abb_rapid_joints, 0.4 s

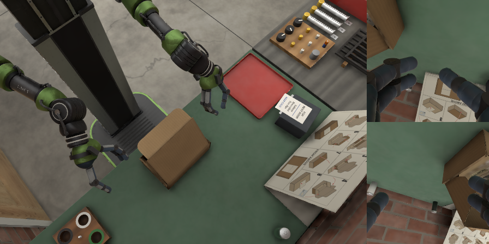R joints -18 -34 118 -59 -48 -65, 409 -197 172, 63 16 -76, -49 84 -22, 95, tips 0 -56 146, 12 55 147, -12 55 146. L joints -6 -20 109 -34 -60 -64, 470 211 131, 59 -24 -77, 12 97 -21, 26, tips 0 22 145, 12 -21 146, -12 -21 147. Torso joints 836. Base. Camera 702 -137 989, -30 24 -92, 69 72 -4
T_ROB_R: MoveAbsJ [-17.5,-33.6,118.4,-59.2,-48.2,-65.2], vmax, fine, tool0;
T_ROB_R: g_MoveTo 94.6;
T_ROB_R: Set_thumb [0.0,-56.4,145.7];
T_ROB_R: Set_index [11.5,55.1,146.7];
T_ROB_R: Set_middle [-11.5,55.4,146.4];
T_ROB_L: MoveAbsJ [-5.7,-19.6,108.7,-34.4,-60.4,-64.1], vmax, fine, tool0;
T_ROB_L: g_MoveTo 25.7;
T_ROB_L: Set_thumb [0.0,22.2,145.3];
T_ROB_L: Set_index [11.5,-20.6,146.3];
T_ROB_L: Set_middle [-11.5,-20.7,146.5];
Set_torso [835.5];
Set_base [0.0,0.0,0.0];

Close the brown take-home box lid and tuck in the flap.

T_ROB_R: MoveAbsJ [-14.3,-19.6,127.7,-27.3,-68.0,-130.9], vmax, fine, tool0;
T_ROB_R: g_MoveTo 94.7;
T_ROB_R: Set_thumb [0.0,-56.2,145.7];
T_ROB_R: Set_index [11.5,55.5,146.7];
T_ROB_R: Set_middle [-11.5,55.6,147.2];
T_ROB_L: MoveAbsJ [-4.8,6.8,85.1,-20.4,-85.5,-81.9], vmax, fine, tool0;
T_ROB_L: g_MoveTo 26.0;
T_ROB_L: Set_thumb [0.0,21.8,145.1];
T_ROB_L: Set_index [11.5,-20.8,146.3];
T_ROB_L: Set_middle [-11.5,-20.8,146.5];
